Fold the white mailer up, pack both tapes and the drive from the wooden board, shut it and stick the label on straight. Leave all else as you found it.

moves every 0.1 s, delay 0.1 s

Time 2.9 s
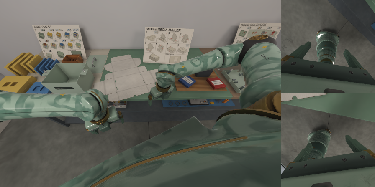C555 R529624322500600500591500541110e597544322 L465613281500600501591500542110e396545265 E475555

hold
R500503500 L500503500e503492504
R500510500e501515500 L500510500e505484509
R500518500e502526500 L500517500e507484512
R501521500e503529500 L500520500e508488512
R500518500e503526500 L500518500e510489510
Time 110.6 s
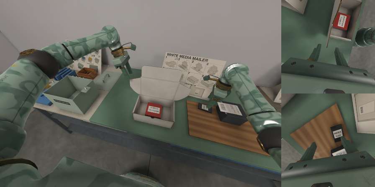C546 R610617340499600499553502585081e603573270 L484584369533594492476500403045e420539318 E514546

R509503502502500498500
R501499501
hold
hold
hold
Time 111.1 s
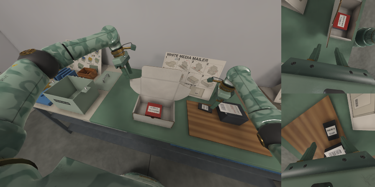C546 R617620342500600500553500585081e603571271 L484584369533594492476500403045e420539318 E514546

R499499500 L500498499
R499498499e502506501 Le499499501
Re504512501 Le499503502
Re506515501 Le498507503
Re506515502 L500498500e498508503
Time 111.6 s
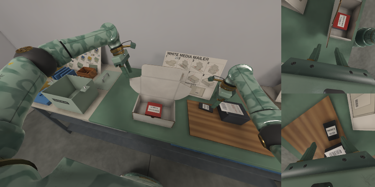C546 R617617341500600501553499585081e603570270 L484580368533594492476500403045e419536317 E514546

Re506515503 Le499509503
Re506514503 L500499499e499509503
R500500499e505512503 L500500500e500508503
R500501499e504509502 Le500506502
Re503505502 L500500499e500504502
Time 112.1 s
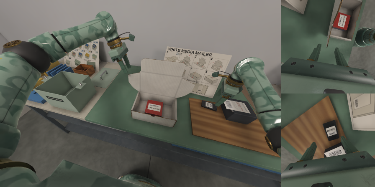C546 R616608338500600501553499585081e606569268 L483571365533594492476500403045e418531315 E514546

hold
hold
hold
hold
R501513505500497501500
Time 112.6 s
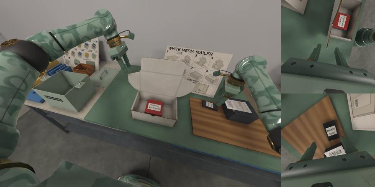C546 R616606338500600501553499585081e607569268 L483570364533594492476500403045e418531315 E514546

R502525511500495501500
R503529514500495500500
R503528513500495499500
R501524508500496499500
R500521503
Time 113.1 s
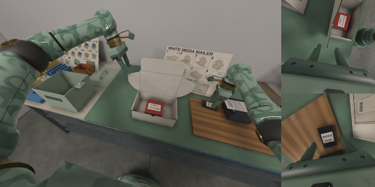C546 R617620343499600499546501589081e601568272 L483570364533594492476500403045e417531315 E514546

R501520500
R501518500
R500511500
hold
hold
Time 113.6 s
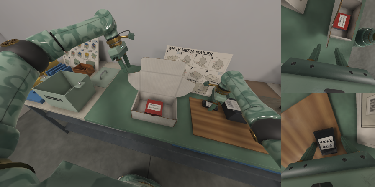C546 R617628343500600499545501589081e598569274 L483570364533594492476500403045e417531315 E514546

R500500499501500500463
hold
hold
hold
R500500501500500500500
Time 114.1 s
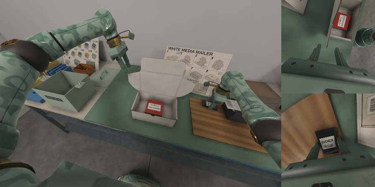C546 R617628343500600500545500589055e599570273 L483570364534594492476500403045e418531316 E514546

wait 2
R500500499
hold
R499496498
R492479495
R484460492500501500500
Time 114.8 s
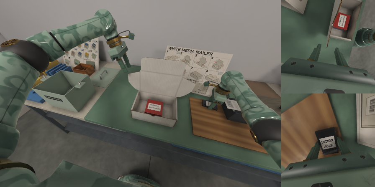C546 R617628343500600500545500589055e599570273 L483570364533594492476500403045e418531315 E514546

R479455489499504500500
R476459487499508501500
R475466485499513501500e513497493
R475472483499517501500e521489490
R474480479499518501500e526484486
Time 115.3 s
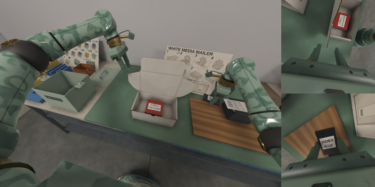C546 R606607338500600501555499583055e604572268 L483570364534594492476500403045e418531315 E514546

R473487474499518502500e525485484
R473494471499519502500
R473498470498519502500
R473499470498519501500
R473499471499519501500
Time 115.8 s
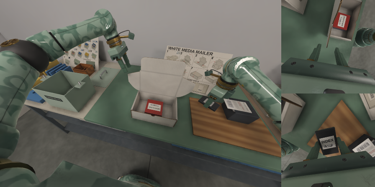C546 R592601325500600501581499559055e616566259 L483570364534594492476500403045e417531315 E514546

R470500475499519501500
R467500481499519501500
R464500492499519501500e492496512 L500499500
R462500501499519501500e485498519
R462500508500519501500
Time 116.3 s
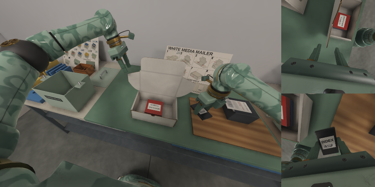C546 R575601314500600500596500527055e618563259 L483570364533594492476500403045e418531316 E514546

R463500512500519500500
R464500514500519500500
R464500514501518501500
R464500514501518501500e474498521
R463500515501517501500e471498521
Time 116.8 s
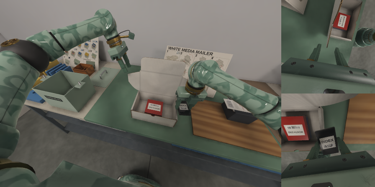C546 R555602321500600499600500491055e606559272 L483570364533594492476500403045e418531315 E514546

R457501517500510500500e464498522
R452500519e456499523
R449500520
R452501519
R470500512502500501500
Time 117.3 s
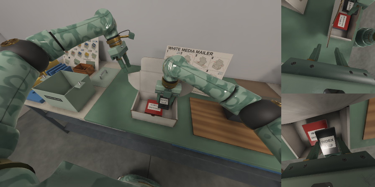C546 R531602330500600498597499475055e585558284 L483570364533594492476500403045e418531315 E514546

hold
hold
hold
hold
hold
